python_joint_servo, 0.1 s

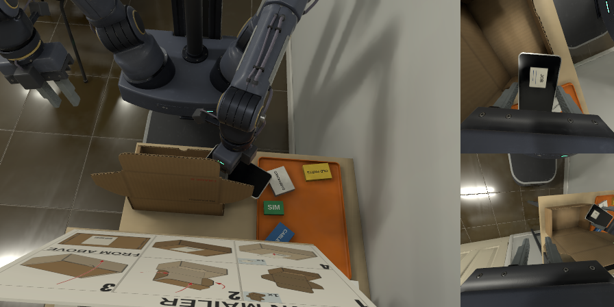R joints -11 14 2 66 -8 99 11, 451 -203 284, 5 23 -97, -1 97 23, 31. L joints -27 27 -13 86 -14 74 79, 481 141 109, 0 0 -100, -86 51 0, 75. Torso joints 362. Base. Camera 896 111 890, -50 3 -87, -5 100 6
right.servo_j([-0.198, 0.239, 0.033, 1.155, -0.140, 1.724, 0.196])
right.gripper.move(0.031)
left.servo_j([-0.466, 0.467, -0.224, 1.496, -0.253, 1.289, 1.379])
left.gripper.move(0.075)
torso.move(0.362)
base.move(0.000, 0.000, 0.000)

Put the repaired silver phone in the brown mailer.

left.servo_j([-0.548, 0.535, -0.239, 1.438, -0.222, 1.306, 1.609])
left.gripper.move(0.062)
